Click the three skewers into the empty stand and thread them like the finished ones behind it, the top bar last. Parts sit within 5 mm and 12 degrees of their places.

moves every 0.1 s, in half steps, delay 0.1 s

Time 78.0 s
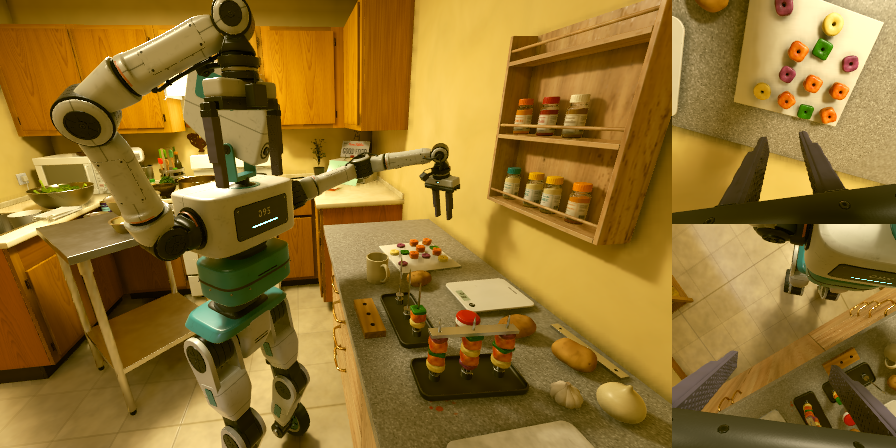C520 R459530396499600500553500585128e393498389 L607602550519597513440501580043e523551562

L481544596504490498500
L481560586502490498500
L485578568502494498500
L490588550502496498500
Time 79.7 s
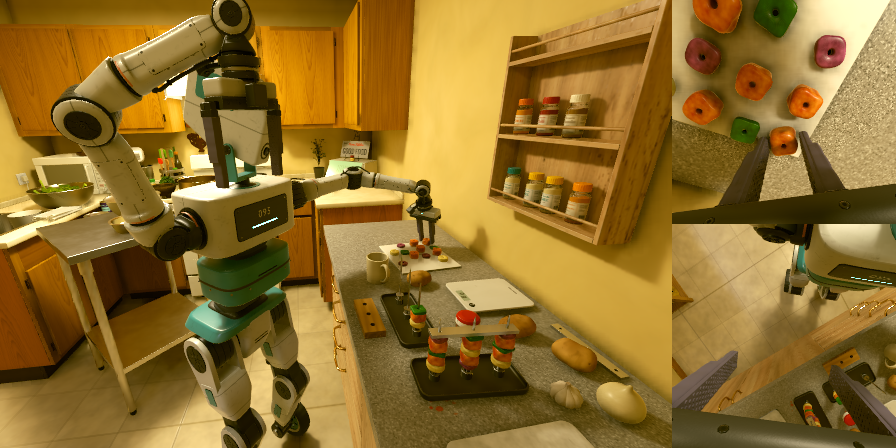C520 R459530396499600500553500585128e393498389 L602640573519597518432500573043e516564575

Le498498500
hold
L500500500500500500497
L500500500
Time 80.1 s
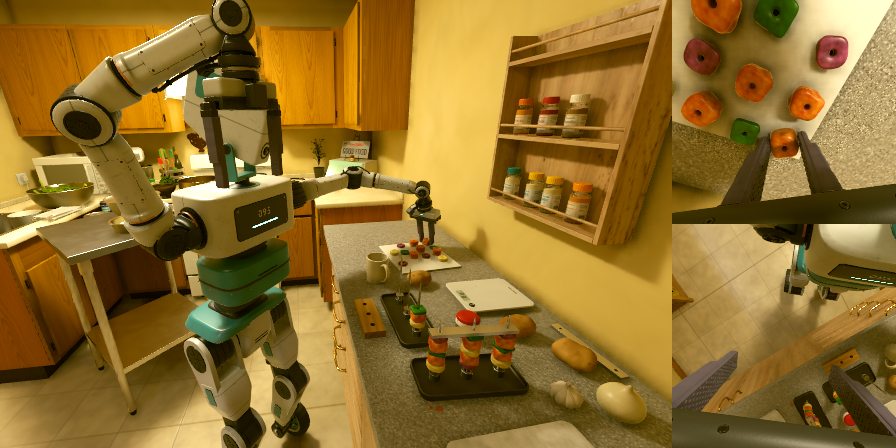C520 R459530396499600500553500585128e393498389 L602640573519597518432500573037e516564575

L500500500500500500497
hold
hold
L500468500500500500497
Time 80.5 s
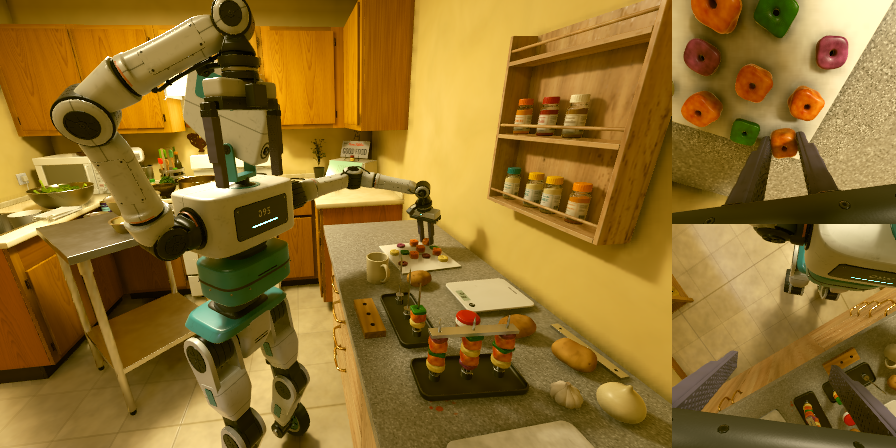C520 R459530396499600500553500585128e393498389 L602640573519597518432500573035e516564575

L500434498
L496412488500502500500
L490404476500504500500
L486408456500506500500
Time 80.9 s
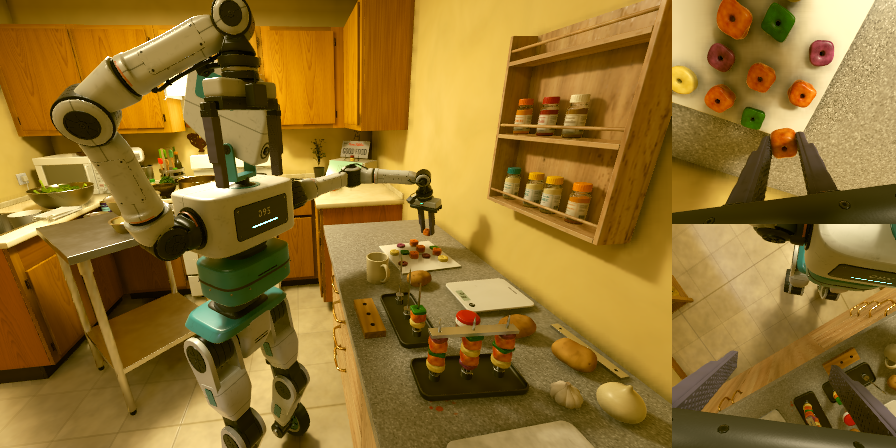C520 R459530396499600500553500585128e393498389 L601622570520597517433501574034e515561576

L480420438500506500500
L475434422502508500500
L473446414502510502500
L471456408500510502500e508474484
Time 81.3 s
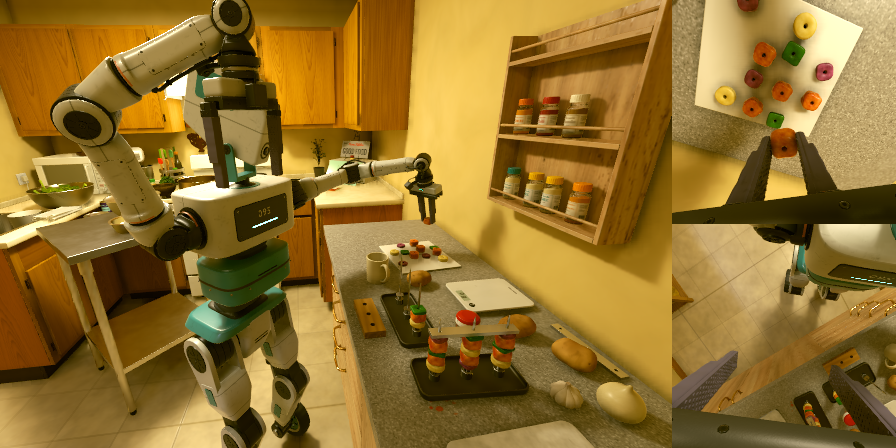C520 R459530396499600500553500585128e393498389 L596607554521596517438500578034e515558575

L469464404498512500500
L469470400498512500500
L469476400500512502500
L469482400500512502500
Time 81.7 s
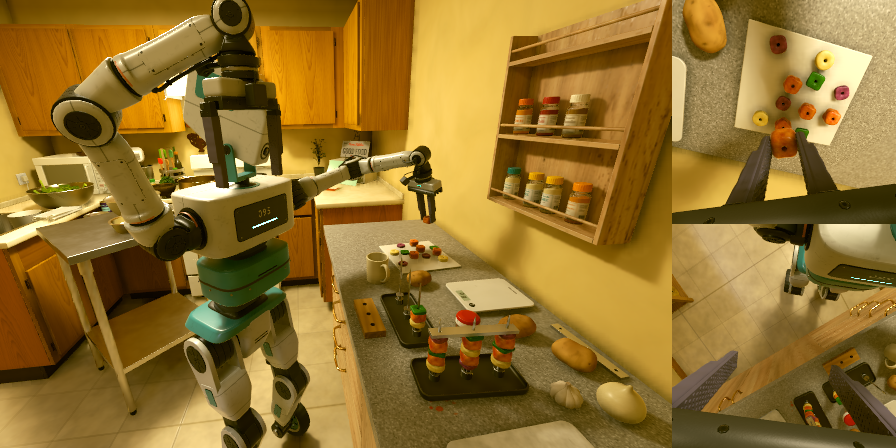C520 R459530396499600500553500585128e393498389 L589600532523596515445500584034e518552570

L467484398498512502500
L467486398498512500500e518470460
L467490398500512500500
L467492398500512500500
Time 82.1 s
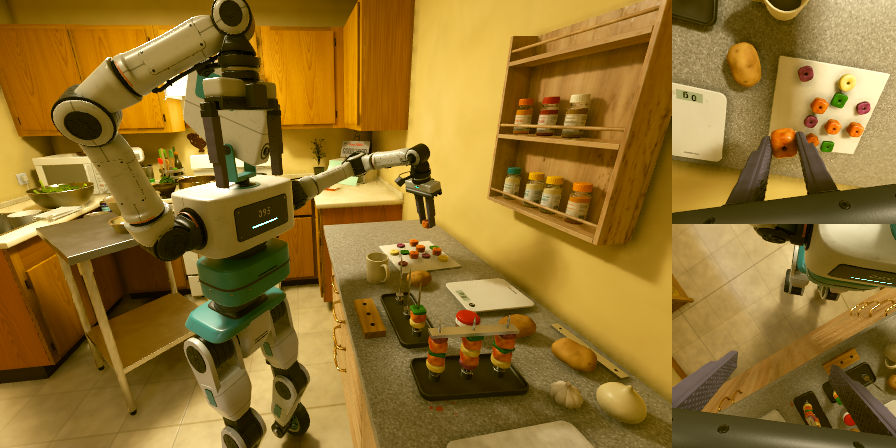C520 R459530396499600500553500585128e393498389 L581597509524596513453500588034e523546561

L467496398498512502500
L467496398498512502500
L467496398498512500500
L467498398500512500500e515476432
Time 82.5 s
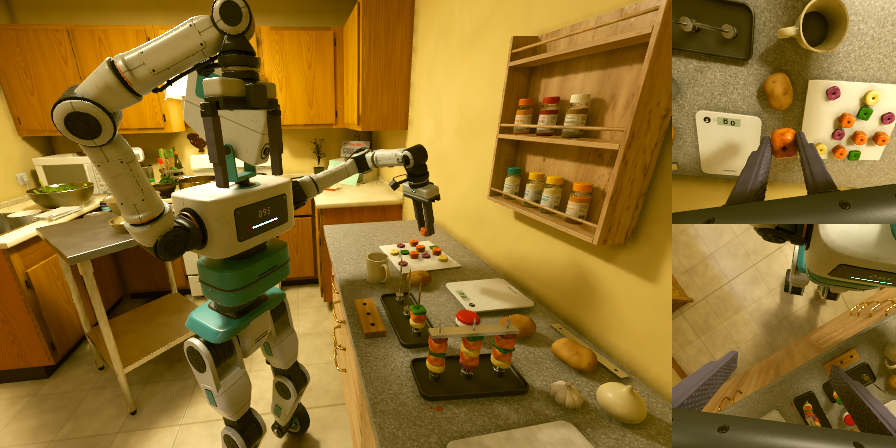C520 R459530396499600500553500585128e393498389 L574596486524596510461500592034e527542547

L469500398500512500500e511474428
L469500398498512500500
L467500398498512500500
L467500398500514500500
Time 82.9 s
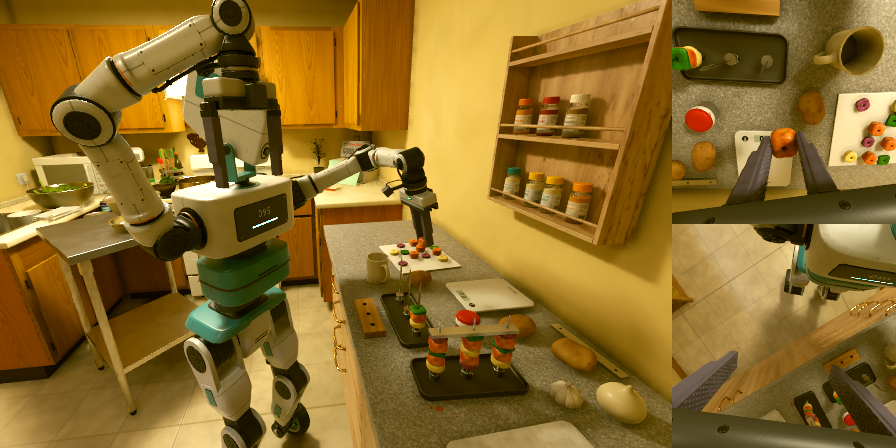C520 R459530396499600500553500585128e393498389 L566596463525596508470500595034e529537530

L467500398500514500500
L467500396498512500500
L467500398498512500500
L467500398498512500500
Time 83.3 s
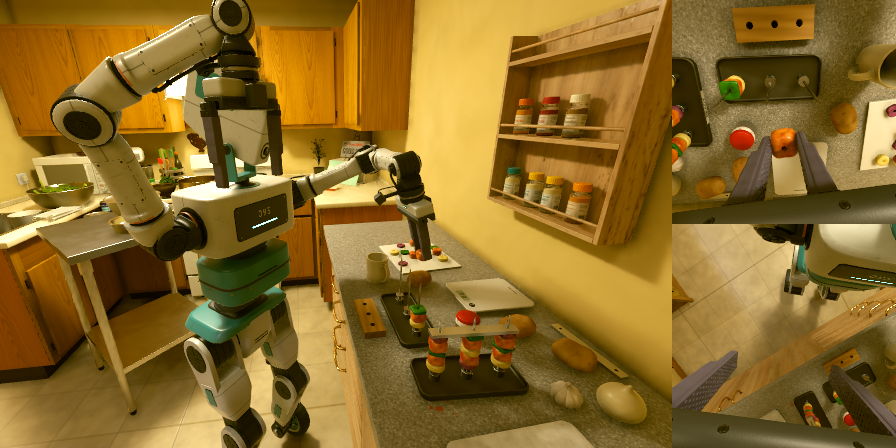C520 R459530396499600500553500585128e393498389 L559596440526596506479500598034e528536510

L469500400498512500500e477498412
L473502416498510500500e477500426
L480506438500508498500e480506446
L490506468e488504472
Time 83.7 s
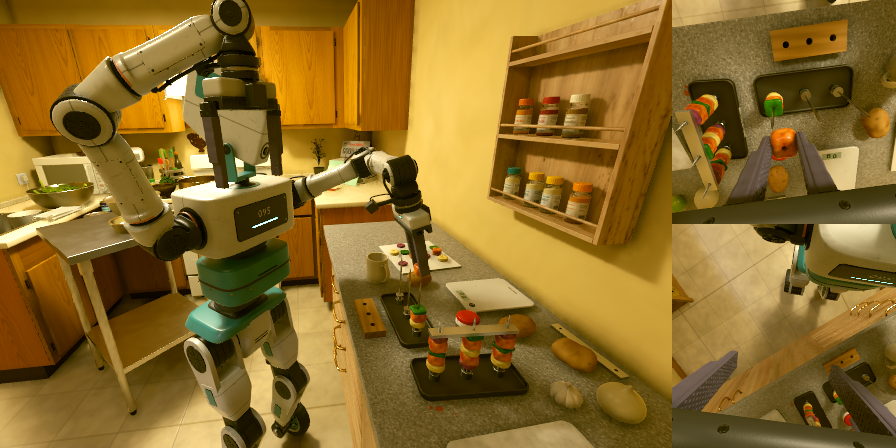C520 R459530396499600500553500585128e393498389 L553596423526597504486500599034e524537496

L498502490498502500500
hold
hold
L500510502
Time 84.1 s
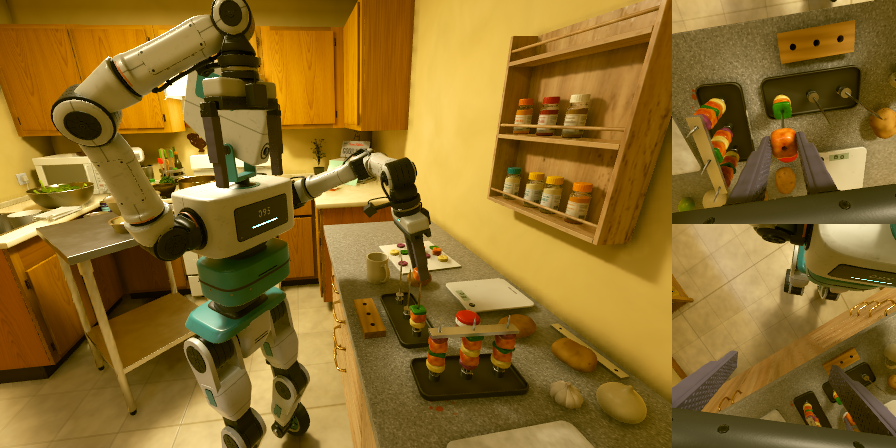C520 R459530396499600500553500585128e393498389 L552597420526597503488500599034e523537492

L500520502
L500524502
L500528500
L500538500
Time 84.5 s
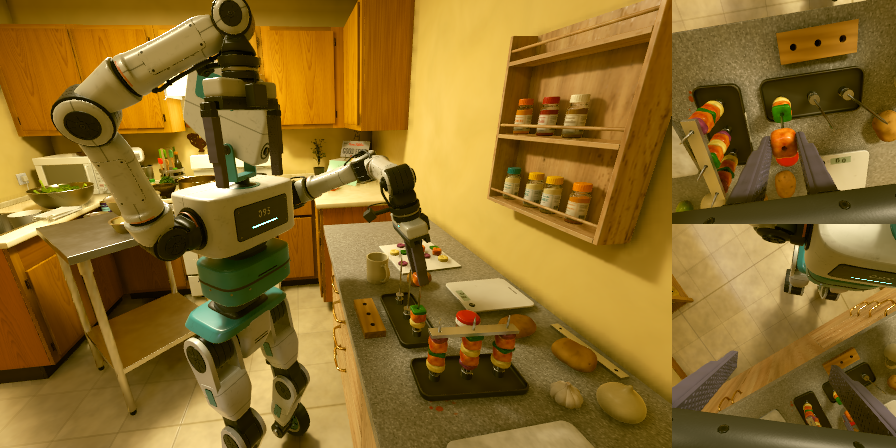C520 R459530396499600500553500585128e393498389 L552602421526597503488500599034e524539493

L500548500
L500560500
L500566500
L498552500
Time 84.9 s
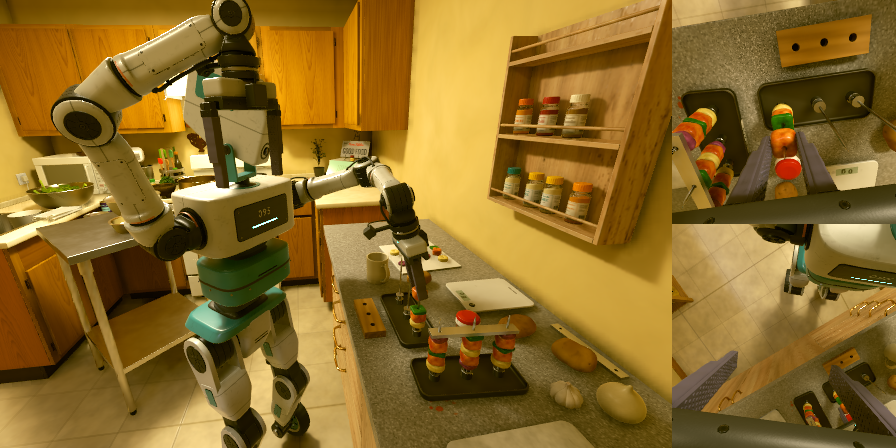C520 R459530396499600500553500585128e393498389 L553615421526597503488500599034e526545493

L498534500
L498518500
hold
hold
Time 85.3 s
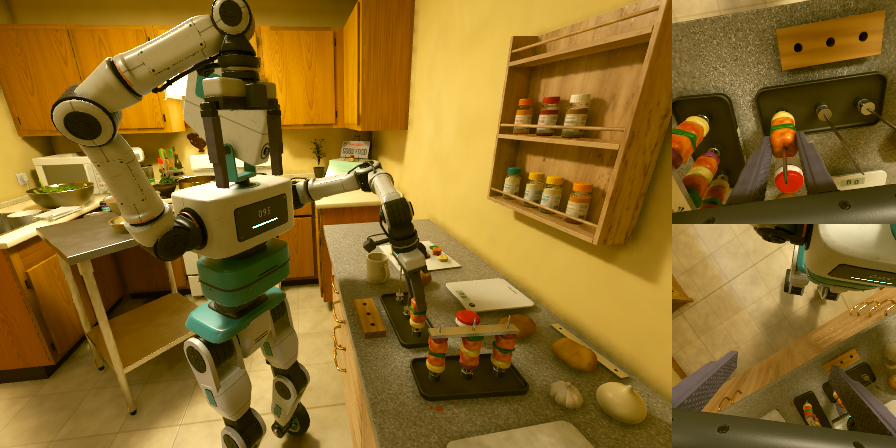C520 R459530396499600500553500585128e393498389 L552619421526596503488500599034e527547493

L500500500500500500512
hold
hold
hold
L500498500
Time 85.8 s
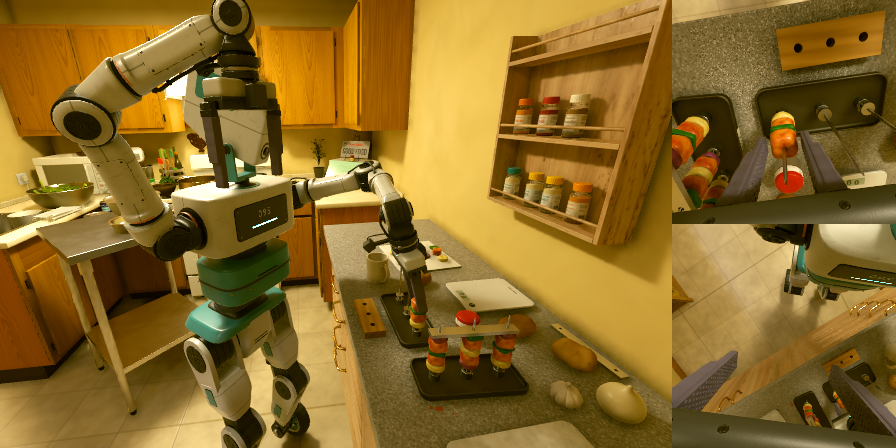C520 R459530396499600500553500585128e393498389 L552619421526596503488500599046e527547493

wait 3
L500468500
L500434502
L504412508
L514410520500498502500
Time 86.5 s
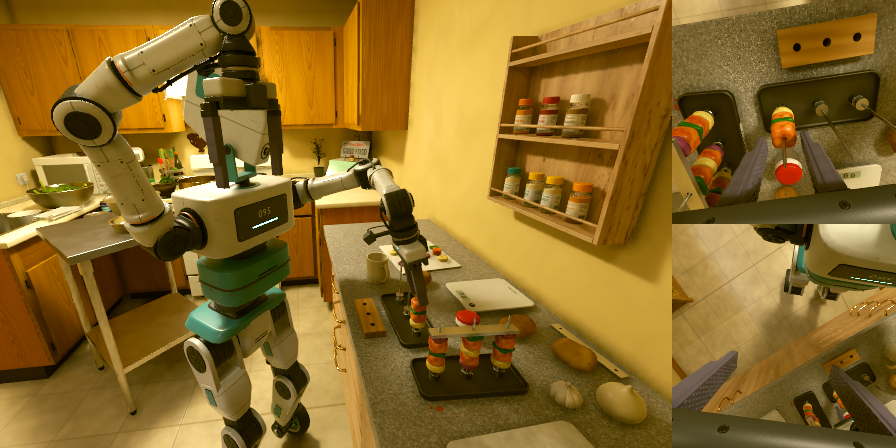C520 R459530396499600500553500585128e393498389 L552610421526596503488500599046e526542494

L536438546500494504500
L555476574500490506500
L563496590500486508500e519500568
L559502592500486508500e517502570
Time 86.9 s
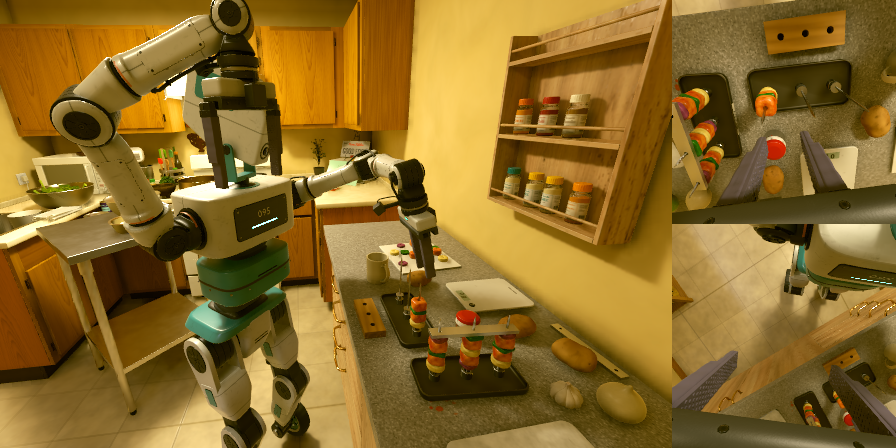C520 R459530396499600500553500585128e393498389 L562599433522597504482500598046e528539505

L553500592498488506500e515504572
L549500596498488506500
L545500600500486508500
L537502602500486508500
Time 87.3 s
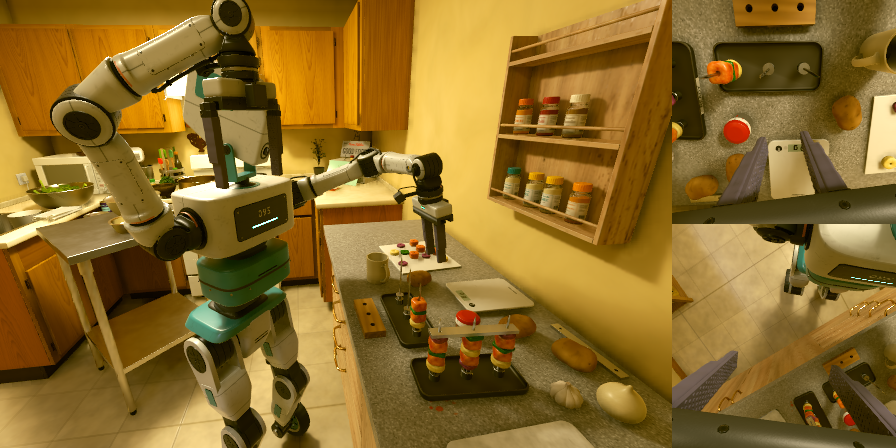C520 R459530396499600500553500585128e393498389 L573599454517599504472501596046e531541521

L527502604498486508500
L519500606498486508500
L507500608498486506500
L493500608498486506500
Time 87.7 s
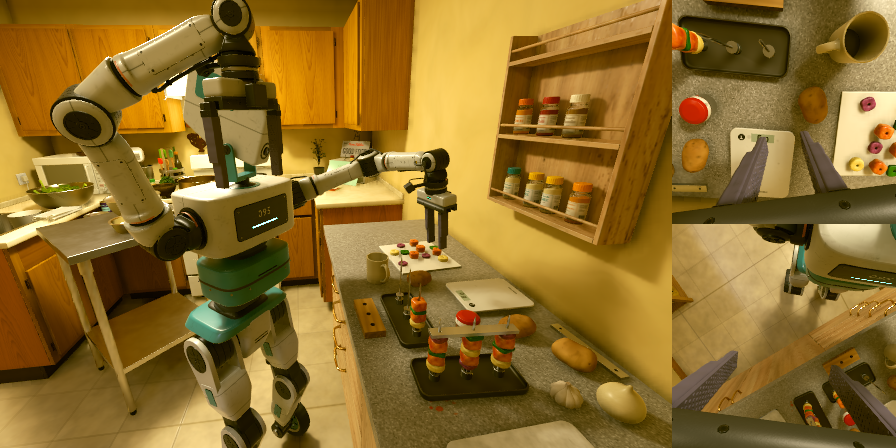C520 R459530396499600500553500585128e393498389 L579599478510599504462501593046e530544540

L477500606498486508500
L467502602498486508500e469516588
L461512600498488506500e463522588
L459528596498488506500e459534586
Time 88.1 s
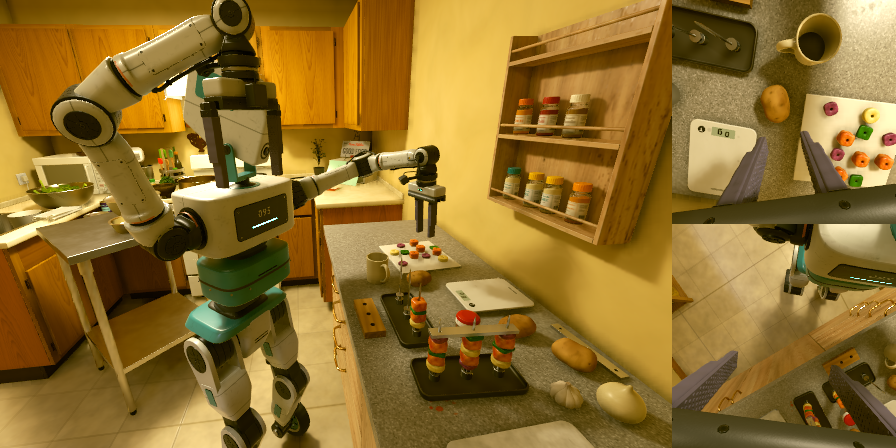C520 R459530396499600500553500585128e393498389 L574599501505600502452501588046e524549560

L463550586498490506500
L469568572498492506500
L476588554500494504500
L484596534500494504500
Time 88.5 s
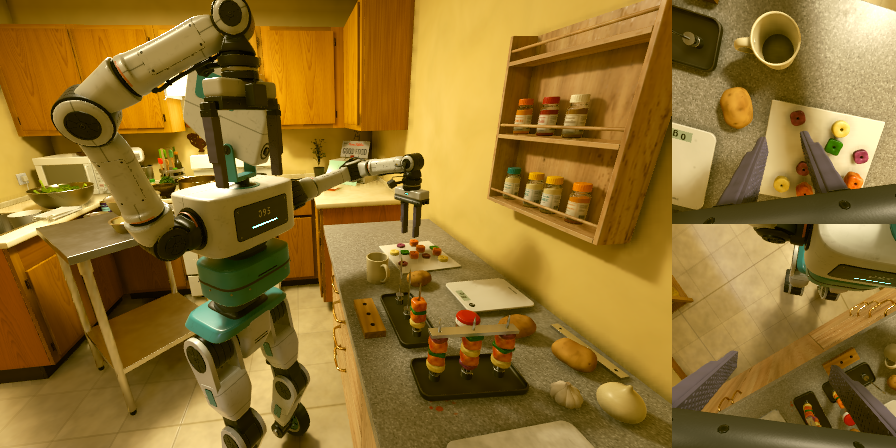C520 R459530396499600500553500585128e393498389 L566612519502600500446501584046e515559575

L492586518
L498568508
L498538502
hold
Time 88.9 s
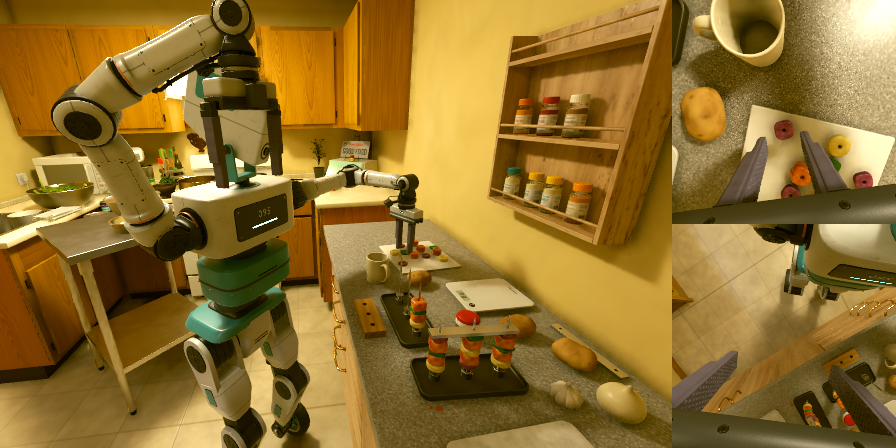C520 R459530396499600500553500585128e393498389 L564629523500600500445500583046e513563578

L500500500
hold
L502504500
L502526498
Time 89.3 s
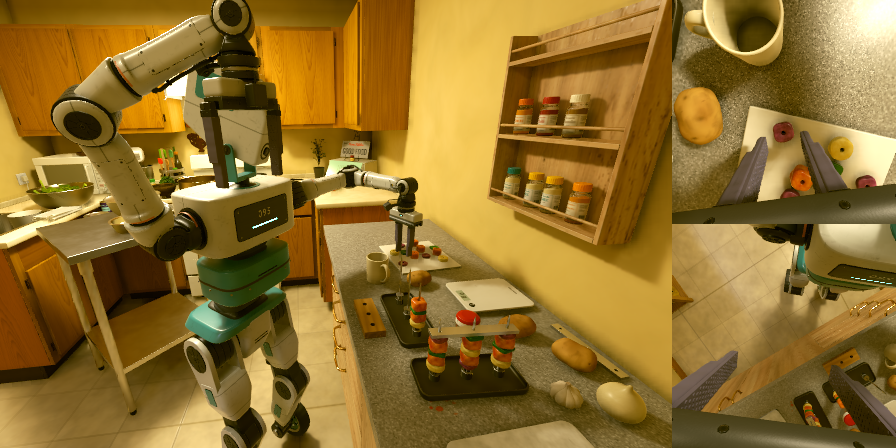C520 R459530396499600500553500585128e393498389 L564630523500600500445500583046e513564578

L500550498
L500552500
L500540500500500500497
L500524500
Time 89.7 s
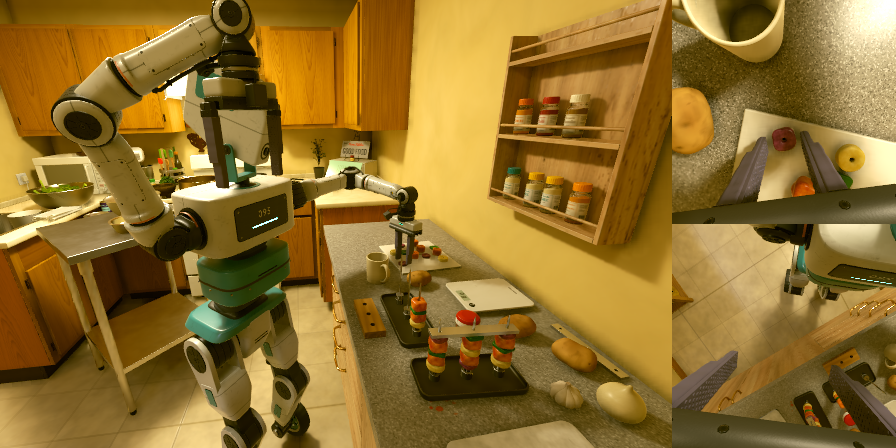C520 R459530396499600500553500585128e393498389 L564640523500600500445500583046e514565577

L500510500
hold
L500500500500500500497
hold
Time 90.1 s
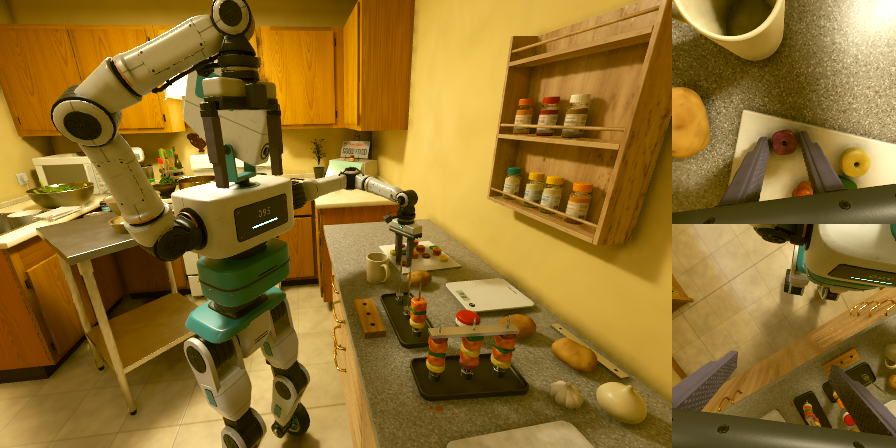C520 R459530396499600500553500585128e393498389 L564642523500600500445500583040e514565577

L500500500500500500497
hold
L500500500500500500497
hold
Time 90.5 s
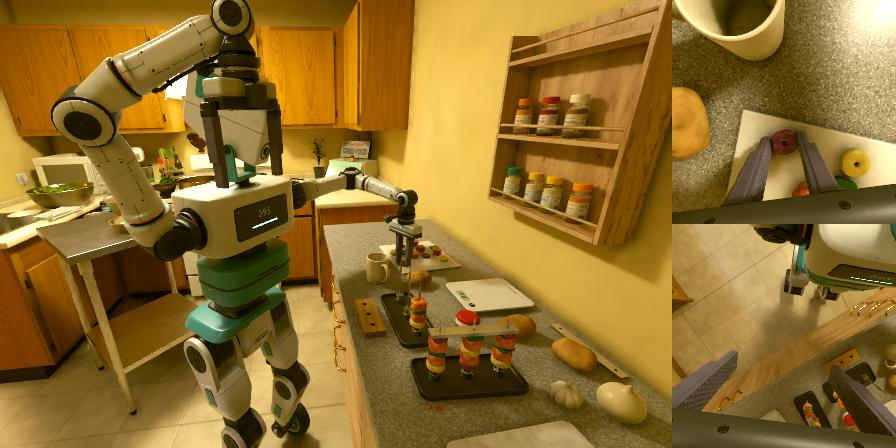C520 R459530396499600500553500585128e393498389 L564642523500600500445500583034e514565577

L500500500500500500497
hold
L500496500
L500470500500500500497
L500440500
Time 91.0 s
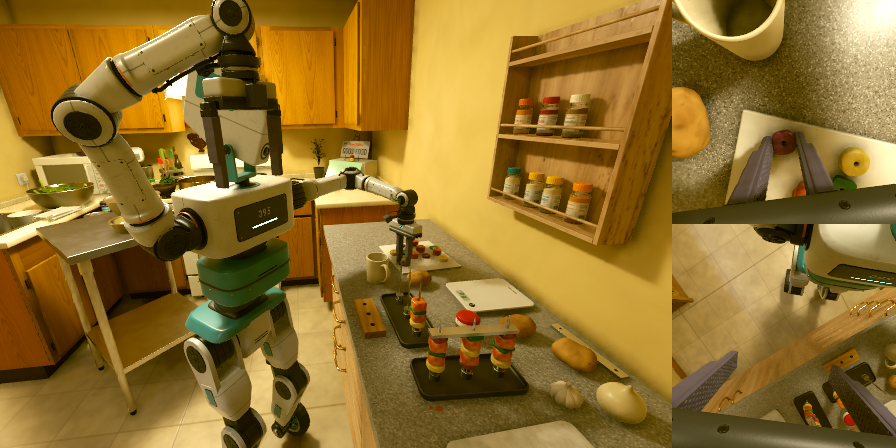C520 R459530396499600500553500585128e393498389 L564639523500600500445500583032e514565578

L498418492500502500500e500482498
L498406484e506476492
L496404468500504500500e516466478
L494412452500506500500e524466468
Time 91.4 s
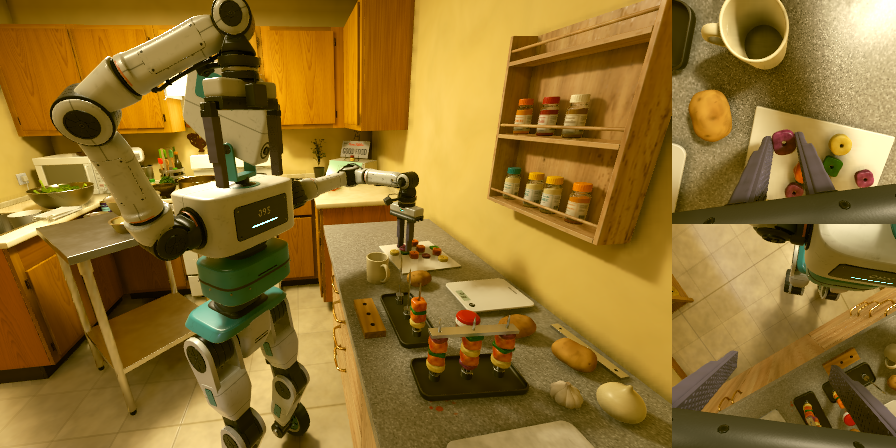C520 R459530396499600500553500585128e393498389 L564622520500600500446500584031e514562577

L492422436502508500500e530462456
L491436424502510500500e532454446
L491448412500512500500
L491458406500512500500
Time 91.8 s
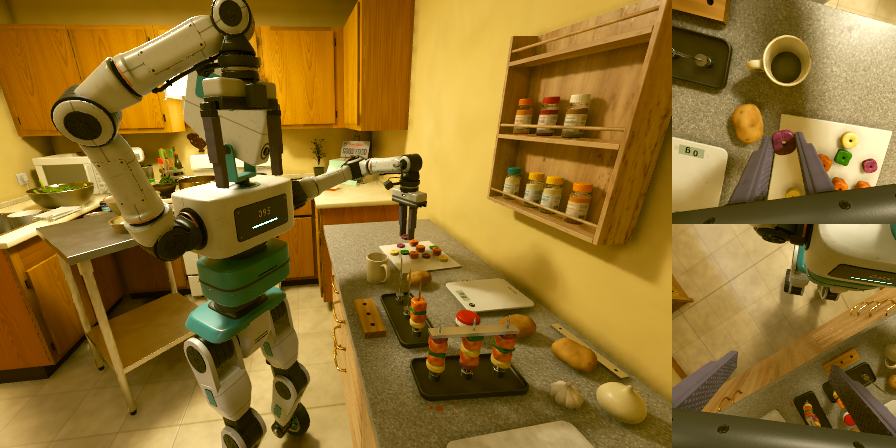C520 R459530396499600500553500585128e393498389 L562604502501600500453500588031e522550564

L489470404500512500500
L489478400498514500500
L489484398498514500500
L489486398498512500500
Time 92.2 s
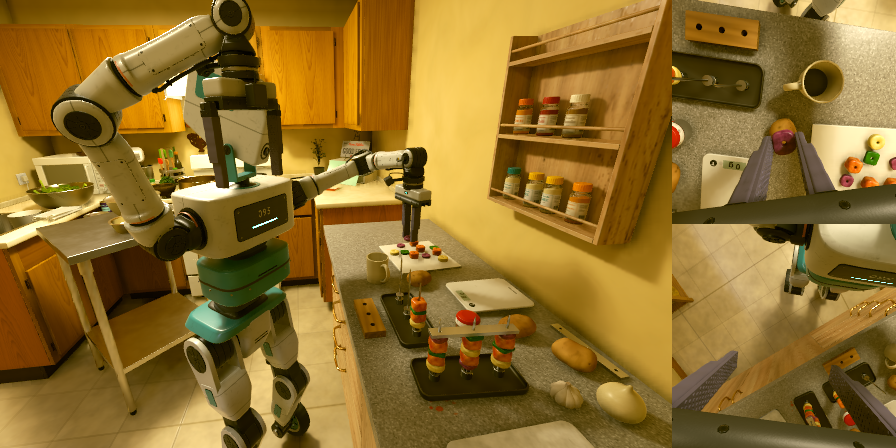C520 R459530396499600500553500585128e393498389 L559598480500600500462500593031e528544547

L489492398498512500500e515476414
L489496398500514500500
L489498398500514500500
L489500398498514500500
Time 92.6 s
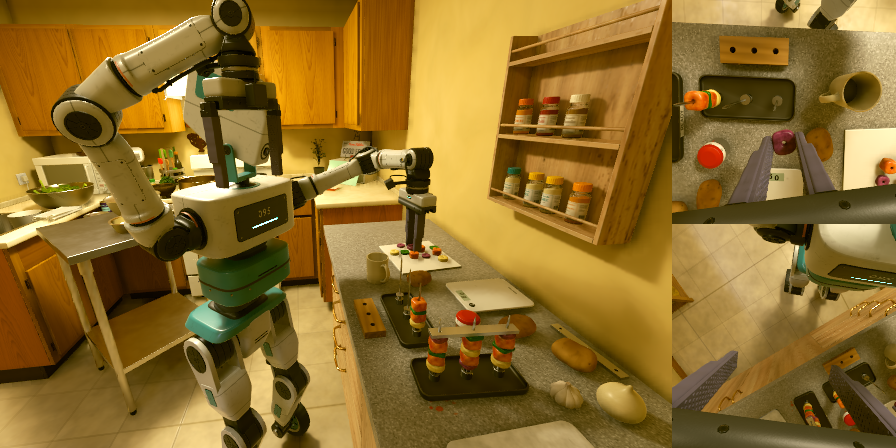C520 R459530396499600500553500585128e393498389 L557597460500600501470499596031e530540532

L489500398498514500500
L489500398498514498500
L489500398498512498500
L489500402500512498500
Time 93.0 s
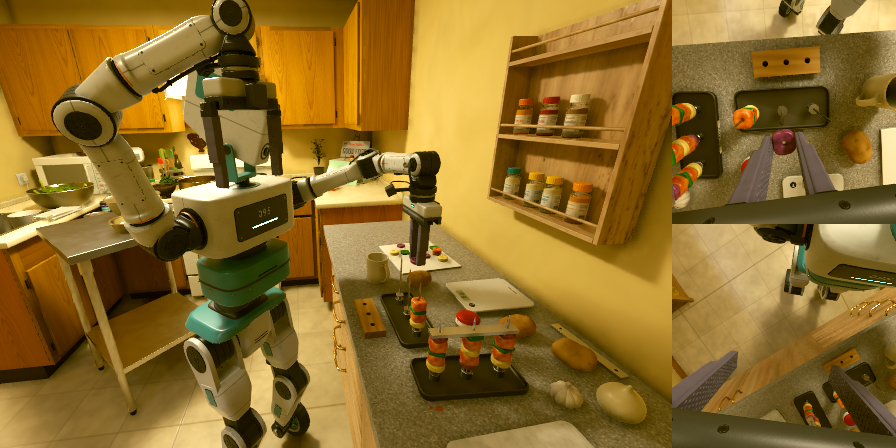C520 R459530396499600500553500585128e393498389 L554597434500600500482500598031e529540504

L491504418500510500500
L494508438498508500500
L498506466
hold
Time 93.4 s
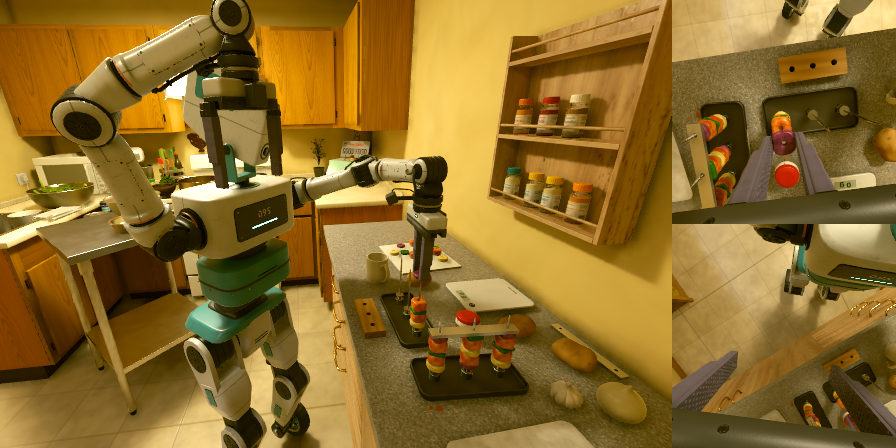C520 R459530396499600500553500585128e393498389 L552598420500600500488500599031e524543489

hold
hold
L500510500
L500522500500502498500
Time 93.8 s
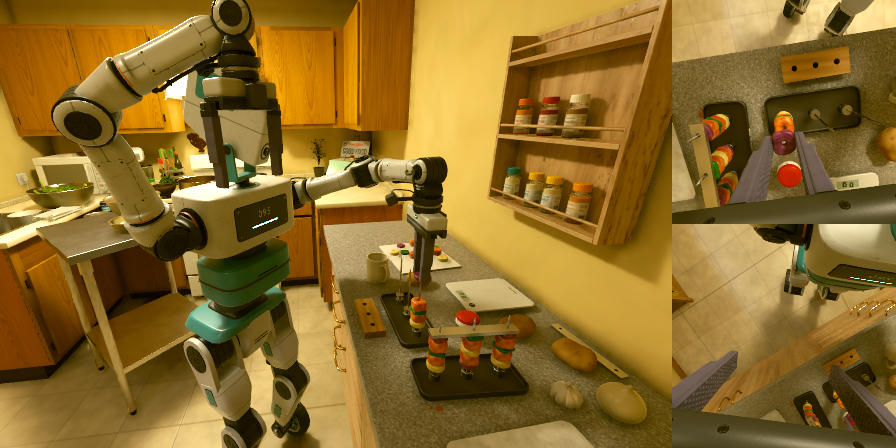C520 R459530396499600500553500585128e393498389 L552599420500600500488500599031e524543489

L502528502
L502530502
L500540500e508510506
L500550500
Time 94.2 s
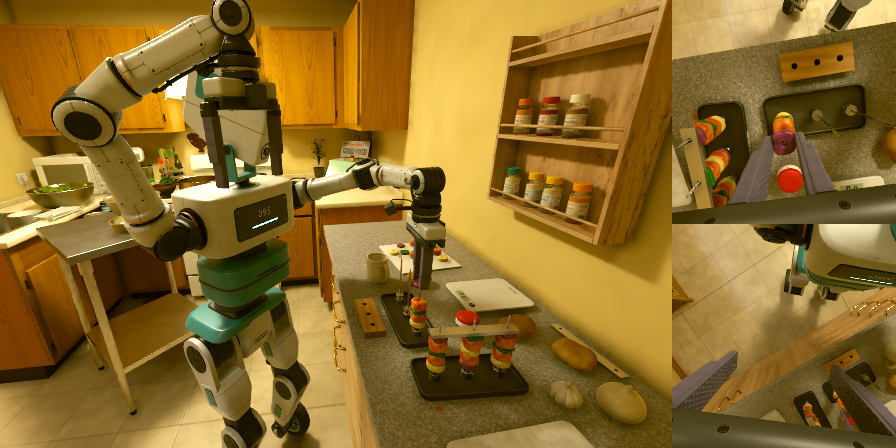C520 R459530396499600500553500585128e393498389 L552606421501600500488500599031e526545491

L500548500
L500536500
L500518500
hold
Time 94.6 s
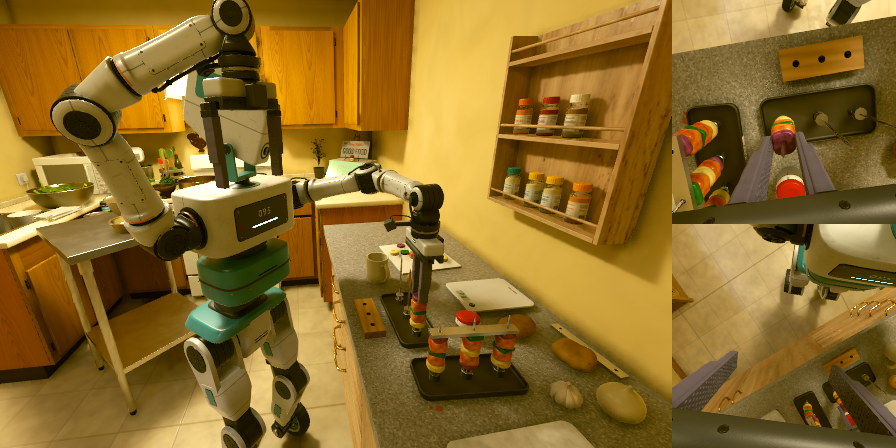C520 R459530396499600500553500585128e393498389 L553614421501600500488500599031e527549491

hold
L500500500500500500512
hold
hold
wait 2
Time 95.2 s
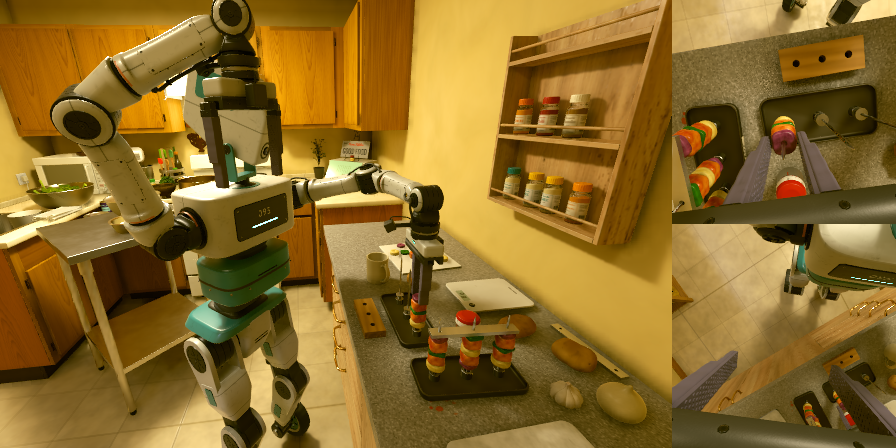C520 R459530396499600500553500585128e393498389 L553614421501600500488500599043e527549491

hold
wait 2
L500466500
L500432502
L504412514
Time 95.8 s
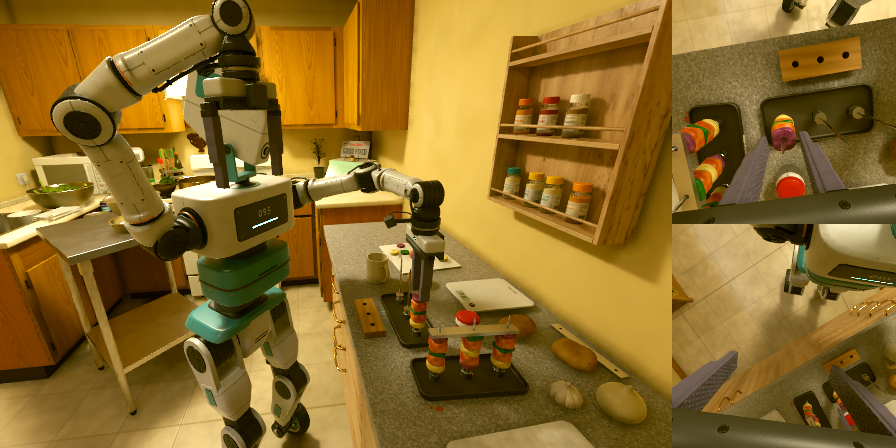C520 R459530396499600500553500585128e393498389 L553607421501600500488500599043e526546491

L510410532500500500503
L522428560500502500500
L529452586500504502500
L533474600500504502500
